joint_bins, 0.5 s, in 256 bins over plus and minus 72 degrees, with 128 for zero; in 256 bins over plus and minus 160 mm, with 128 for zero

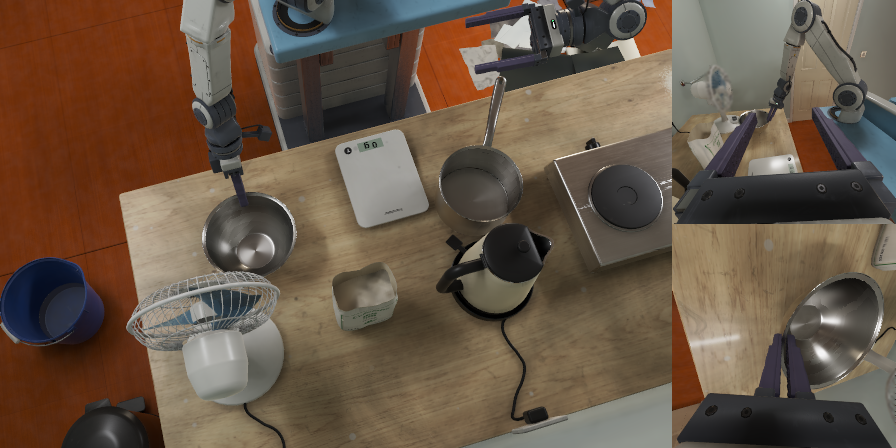R joints 46 35 131 104 17 -57, 602 -417 88, 41 -1 -91, 91 -1 41, 6. L joints 18 17 117 64 103 46, 586 60 427, -16 -97 -15, -98 15 9, 80. Torso joints 817. Camera 1165 -351 1365, -33 8 -94, 28 96 -1

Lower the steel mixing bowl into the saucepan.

124 107 132 75 127 187 0 128 128 128 128 128 128 255 128
